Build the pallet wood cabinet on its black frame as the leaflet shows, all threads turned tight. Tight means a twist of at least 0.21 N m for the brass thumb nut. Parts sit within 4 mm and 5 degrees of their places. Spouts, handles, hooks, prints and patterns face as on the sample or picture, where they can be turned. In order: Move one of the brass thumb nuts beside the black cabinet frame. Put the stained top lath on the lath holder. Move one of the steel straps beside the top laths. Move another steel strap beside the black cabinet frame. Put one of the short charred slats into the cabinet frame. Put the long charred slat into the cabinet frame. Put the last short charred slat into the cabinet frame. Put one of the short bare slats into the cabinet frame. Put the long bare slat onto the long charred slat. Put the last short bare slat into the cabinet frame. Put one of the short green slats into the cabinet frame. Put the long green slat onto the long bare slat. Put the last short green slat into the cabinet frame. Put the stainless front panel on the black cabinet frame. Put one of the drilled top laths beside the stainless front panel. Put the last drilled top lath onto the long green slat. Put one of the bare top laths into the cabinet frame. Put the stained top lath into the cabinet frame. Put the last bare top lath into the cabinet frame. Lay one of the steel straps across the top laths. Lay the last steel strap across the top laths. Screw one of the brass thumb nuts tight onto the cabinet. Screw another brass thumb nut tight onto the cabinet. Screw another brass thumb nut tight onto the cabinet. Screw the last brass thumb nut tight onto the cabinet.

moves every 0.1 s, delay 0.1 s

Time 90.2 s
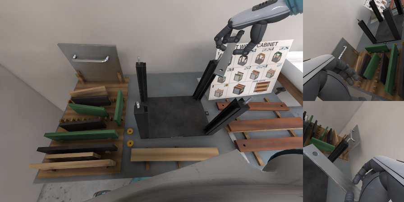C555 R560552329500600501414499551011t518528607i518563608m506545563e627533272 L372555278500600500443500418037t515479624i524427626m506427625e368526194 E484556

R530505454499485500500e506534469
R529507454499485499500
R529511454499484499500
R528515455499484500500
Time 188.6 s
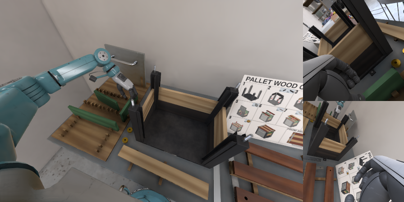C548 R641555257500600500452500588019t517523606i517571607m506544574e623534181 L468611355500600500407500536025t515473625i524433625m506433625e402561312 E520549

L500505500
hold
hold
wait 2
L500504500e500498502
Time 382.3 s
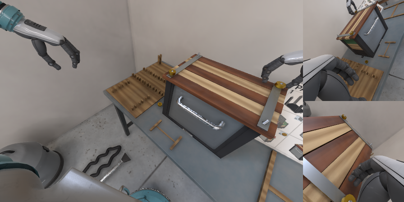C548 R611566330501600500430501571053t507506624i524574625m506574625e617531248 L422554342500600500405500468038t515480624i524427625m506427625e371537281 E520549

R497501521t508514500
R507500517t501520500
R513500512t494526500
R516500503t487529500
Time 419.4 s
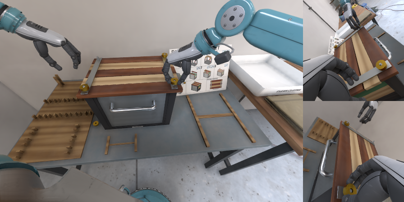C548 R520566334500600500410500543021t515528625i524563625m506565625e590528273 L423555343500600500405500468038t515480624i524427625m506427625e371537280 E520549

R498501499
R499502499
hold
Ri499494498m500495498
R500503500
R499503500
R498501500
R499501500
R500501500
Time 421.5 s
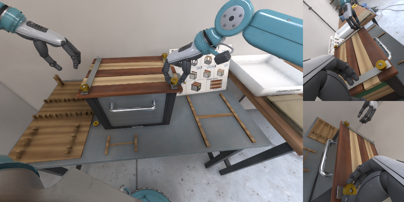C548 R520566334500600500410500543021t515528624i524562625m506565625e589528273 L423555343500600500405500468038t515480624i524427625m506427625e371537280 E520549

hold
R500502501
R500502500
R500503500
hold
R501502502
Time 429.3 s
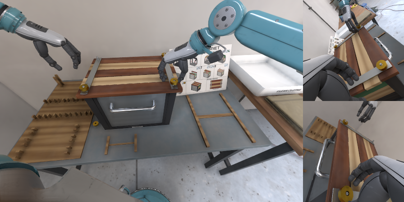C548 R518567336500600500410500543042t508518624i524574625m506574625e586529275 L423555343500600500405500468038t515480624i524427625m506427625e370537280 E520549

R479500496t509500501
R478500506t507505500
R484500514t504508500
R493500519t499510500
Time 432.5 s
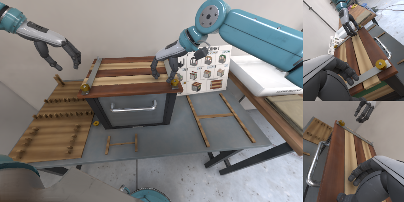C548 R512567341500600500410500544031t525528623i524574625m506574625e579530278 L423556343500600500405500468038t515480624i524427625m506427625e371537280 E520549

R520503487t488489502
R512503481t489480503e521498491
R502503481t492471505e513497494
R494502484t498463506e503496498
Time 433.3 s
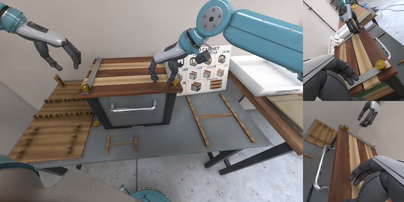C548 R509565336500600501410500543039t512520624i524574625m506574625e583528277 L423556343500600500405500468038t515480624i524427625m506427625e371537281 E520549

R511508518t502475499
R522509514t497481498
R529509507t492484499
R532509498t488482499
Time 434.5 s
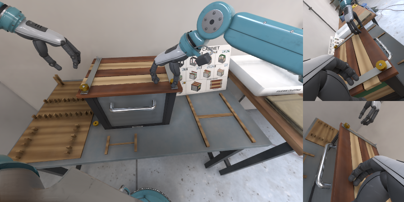C548 R510567335500600500410500543048t517511625i524574625m506574625e583529276 L423555343500600500405500468038t515480624i524427625m506427625e371537280 E520549

R506501521t496510499
R517501515t494505499
R523501504t496501500
R524501494t497497501
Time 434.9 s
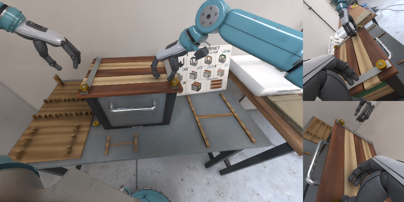C548 R513567341500600500410500543032t515527623i524574625m506574625e578530278 L423555343500600500405500468038t515480624i524427625m506427625e371537280 E520549

R521501484t499492502e526499489
R516501478t502490502e527498487
R508500482t504492501e518497490
R503500492t504496500e507499496
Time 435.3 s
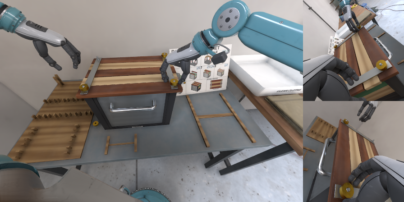C548 R520567335500600500410500543038t513521624i524574625m506574625e588530274 L423555343500600500405500468038t515480624i524427625m506427625e371537280 E520549

R500500498t502499500
hold
Rt500501500
hold
R499500501
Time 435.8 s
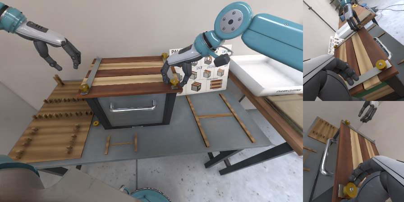C548 R521567334500600500410500543040t515519624i524574625m506574625e590530273 L423555343500600500405500468038t515480624i524427625m506427625e371537280 E520549

R495500502
R490500503
R486499498
R483499494
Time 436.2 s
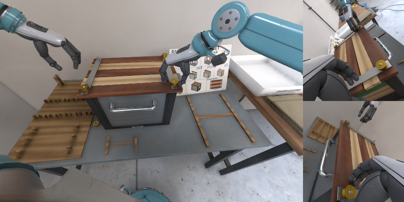C548 R519567335500600500410500543041t515519625i524574625m506574625e588530274 L423555343500600500405500468038t515480624i524427625m506427625e371537280 E520549

R480500498
R478500506t501506499
R484500515t499508499
R494500520t497509499
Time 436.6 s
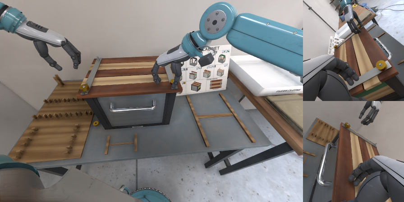C548 R511567334500600500410501543045t518514625i524574625m506574625e583529277 L423555343500600500405500468038t515480624i524427625m506427625e371537280 E520549

R506501519
R516501514t495502500
R520501503t496499500e511500496
R521501494t496495501e520499492
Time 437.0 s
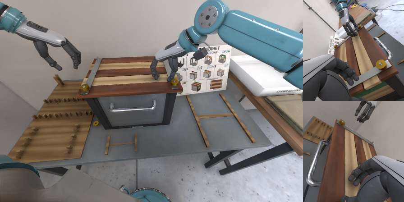C548 R512567341500600500410500543033t516526623i524574625m506574625e579530278 L423556343500600500405500468038t515480624i524427625m506427625e371537280 E520549

R516501485t499491501e522499491
R509502479t502487502
R497502479t506484503
R487501481t511480504
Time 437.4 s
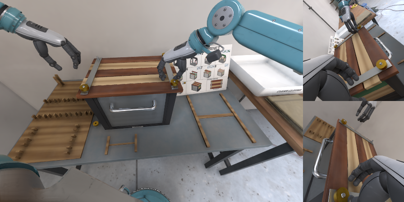C548 R518567337500600501410500543026t504533621i524574625m506574625e586530274 L423556343500600500405500468038t515480624i524427625m506427625e371537280 E520549

R480501488t517478505
R477501495t526480505
R481502504t529486504
R489502510t534494504
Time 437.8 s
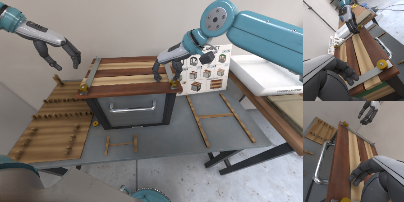C548 R512567336501600501409500542045t492515621i524574625m506574625e582529276 L423555343500600500405500468038t515480624i524427625m506427625e370537280 E520549

R500502510t536503502
R509502507t534509501
R515502498t528512499
R518502489t522511499e522500492
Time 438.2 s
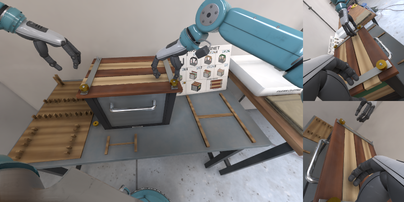C548 R513567342501600500409501542051t514509624i524574625m506574625e578530278 L423555343500600500405500468038t515480624i524427625m506427625e371537280 E520549

R517503479t518506499e528498488
R514503472
R508503475t518488501
R502502480t521481502
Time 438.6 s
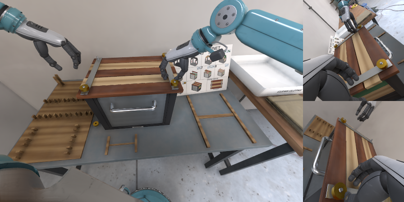C548 R521567338500600502410500543024t514536621i524574625m506574625e587530273 L423556343500600500405500468038t515480624i524427625m506427625e371536279 E520549

Rt507491500
Rt487498501
Rt483501501
hold
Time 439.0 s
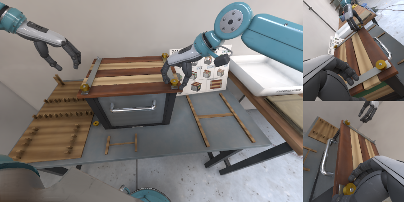C548 R521567334500600500410500543043t529517624i524574625m506574625e590530273 L423556343500600500405500468038t515480624i524427625m506427625e371537280 E520549

Rt494502500
Rt497501500
R497500501
R493500502
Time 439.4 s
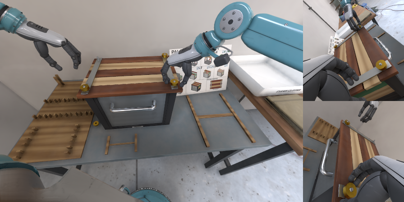C548 R521567334500600500410500543040t516519624i524574625m506574625e590530273 L423556343500600500405500468038t515480624i524427625m506427625e371537280 E520549

R488500500
R484500495
R481500495
R477499502t501505499
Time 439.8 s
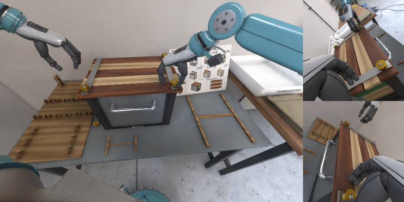C548 R516567334500600500410501543044t514515625i524574625m506574625e587530274 L423556343500600500405500468038t515480624i524427625m506427625e371537280 E520549

R480500511t500506499
R488500519t498508499
R501500521
R512500517t497502500
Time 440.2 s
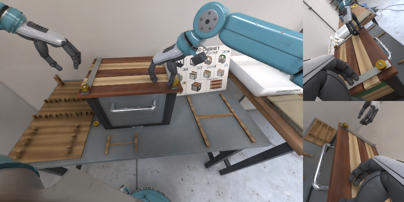C548 R509567337500600500410500543039t517520624i524574625m506574625e580530278 L423556343500600500405500468038t515480624i524427625m506427625e371537280 E520549

R519501508
R522501498t498497500e517499494
R523501488t499494501
R519501479t502490502
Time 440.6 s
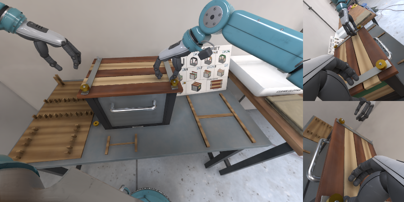C548 R515567341500600500410500543031t512528623i524574625m506574625e581530277 L423556343500600500405500468038t515480624i524427625m506427625e371537280 E520549

R512501478t504489502
R505500486t505494501
Rt502499500
Rt500501500
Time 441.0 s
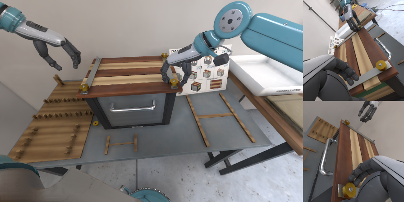C548 R521567334500600500410500543042t515517625i524574625m506574625e590530273 L423555343500600500405500468038t515480624i524427625m506427625e371537280 E520549

hold
Rt500502500
hold
Rt500506500i500495500m500495500
hold
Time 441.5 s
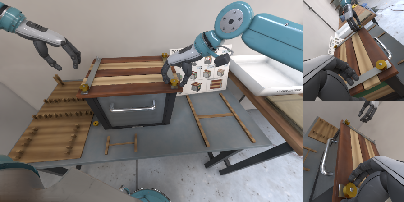C548 R521567334500600500410500543040t515519625i524574625m506574625e590530273 L423555343500600500405500468038t515480624i524427625m506427625e371537280 E520549

Rt500505500i500495500m500495500
Rt500505500i500495500m500495500
Rt500505500i500496500m500496500
Rt500505500i500495500m500495500
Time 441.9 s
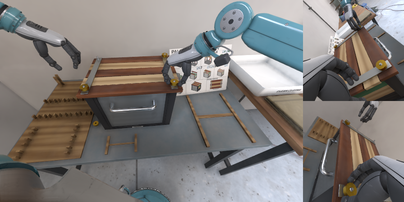C548 R521567334500600500410500543026t515526625i524567625m506567625e590530273 L423555343500600500405500468038t515480624i524427625m506427625e371537280 E520549

Rt500503500i500495500m500501500
Rt500502499i500499500m500499499
R500500500t501514496i499495498m500493497
Rt502523492i498491497m499488496
R500500500500507500500t502523492i498490497
R500499500500519500500i498490497m499489496
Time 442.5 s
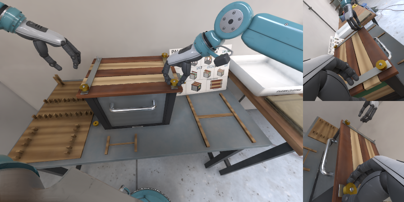C548 R521567334500600500410500543021t516529624i524564625m506566625e590530273 L423555343500600500405500468038t515480624i524427625m506427625e371537280 E520549

R500499500500527500500t503525491i498489496m500487495
R501499501500530500500t505528489i498488496m500485494e505480493
R501499501500531500500t508531488i498487496m499483493
R501499501500531500500t510531488
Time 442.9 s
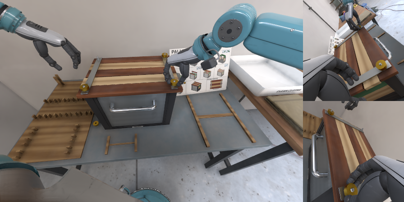C548 R520567334500600499430501571020t510530624i524563625m507567625e592525271 L423555343500600500405500468038t515480624i524427625m506427625e371537280 E520549

R500500500500496500500t513530488i497488496m499482493
R501500501t516530488
hold
hold
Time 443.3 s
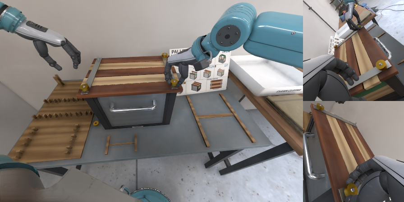C548 R520567333500600500435500576018t509531624i525562625m506566625e592523270 L423555343500600500405500468038t515480624i524427625m506427625e371537280 E520549

Rt514530487i496487495
R500500500500502500500
R500500500500507500500
R500500500500513500500
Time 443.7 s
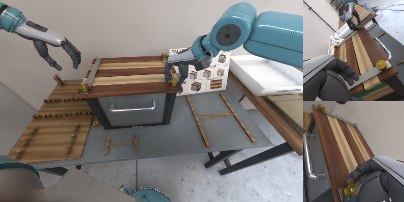C548 R520567333500600500435500576018t510531624i525562625m506566625e592523270 L423555343500600500405500468038t515480624i524427625m506427625e371537280 E520549

R500500501500515500500t515530487i496486495m500482492
R500500501500515500500
R501500501500511500500t517531487
hold
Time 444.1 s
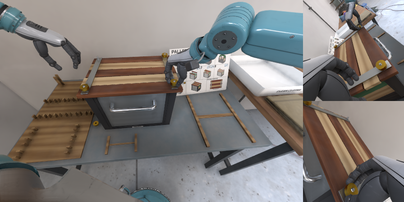C548 R520567333500600500451500587019t509531624i525562625m507567626e592520270 L423555343500600500405500468038t515480624i524427625m506427625e371537280 E520549

hold
Rt514526491i497488496m498485494
R501499501499501499500t506510498i498495499m499494498
Rt500499500i500501500m501500500
R501498501t500499500m501501500
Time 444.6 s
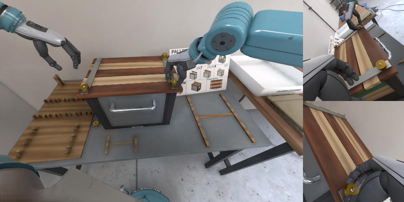C548 R520567333500600499453501588019t509530624i526562625m506567626e591520270 L423555343500600500405500468038t515480624i524427625m506427625e371537280 E520549

Rt501499500i500501500m500502500
Rt501498500i500501500m500502500
Rt501494500i499504500m500505500
Rt503491500i500509499m500507499
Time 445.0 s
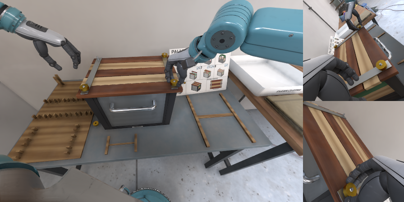C548 R520567334500600499454501589025t509528624i526566626m507570626e591519270 L423555343500600500405500468038t515480624i524427625m506427625e371537280 E520549

Rt504493500i498508499m499504499
Rt504497500i498504500m499500500
R500499500 L500499500
R500492500t502500500 L500492500
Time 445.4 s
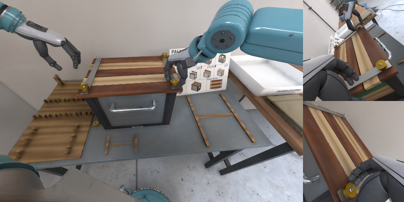C548 R520567334500600499454501589039t513520624i525574625m506575625e591519270 L423555343500600500405500468038t515480624i524427625m506427625e371537280 E520549

R501484499 L499484501
R507479495e505488493 L497481505500498500500
R516477490e513487488 L493483511500495500500
R527478483e523491480 L488489517500491500500
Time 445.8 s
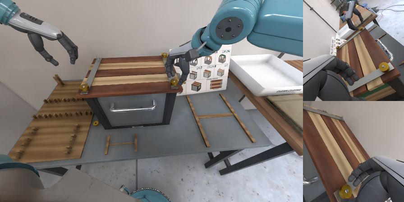C548 R522561333500600499454501589039t515520624i524574625m506574626e592516269 L422550344500600500406500467038t515480624i524427625m506427625e372535283 E520549

R536480477e532495473 L485497522500488500500
R541484473e534496468 L483509521500487500500
R543487472 L482521517500486500500
R543489472 L483534510500485501500
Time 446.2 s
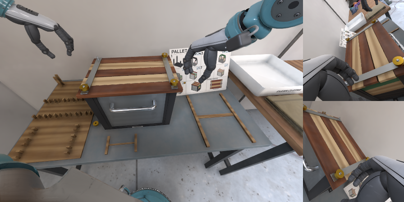C548 R536552323500600500454500589039t515520624i524574625m506574626e604513257 L416548352501600500412500452038t515480624i524427625m506427625e373535285 E520549

R543490472 L486542504500484501500
R544491471 L491546496501483500500
R544492471e524507459 L496548489501482500500
R544492471e521508458 L500547483500483500500
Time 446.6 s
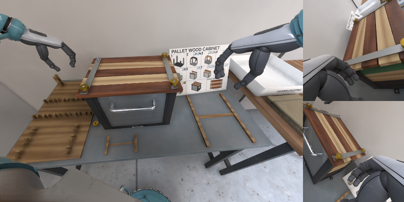C548 R554547311500600500454500589039t515520624i524574625m506574626e617516241 L410565354500600500426500433038t515480624i524427625m506427625e369538276 E520549

R544493472e518511459 L503546481500483500500
R544495472499499500500e515512459 L505545481500482500500
R544497472e512512459 L507543482500482500500e497501480
R545499472 L508541483500483500500e498503486
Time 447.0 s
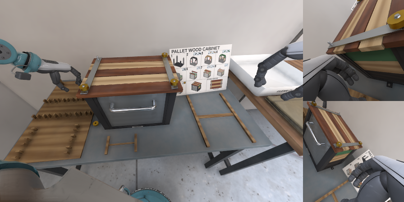C548 R573545298500600500454500589039t515520624i524574625m506574626e625521222 L411586347500600500447500415038t515480624i524427625m506427625e366539263 E520549

R545500472 L509540485500483500500
R545500472500499499500 L510540486500482500500
R544501472 L511539487500482500500
R544502472 L511538488500482500500
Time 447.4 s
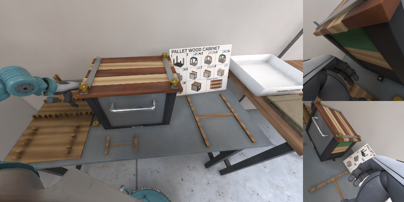C548 R593544285500600500453500588039t515520624i524574625m506574626e628527205 L415604340500600499470499404038t515480624i524427625m506427625e365540260 E520549

R544503472 L510538488500482500500
R544505472 L510539489501483500500
R543506472 L510538490501484500500
R540511474 L507531493500488500500
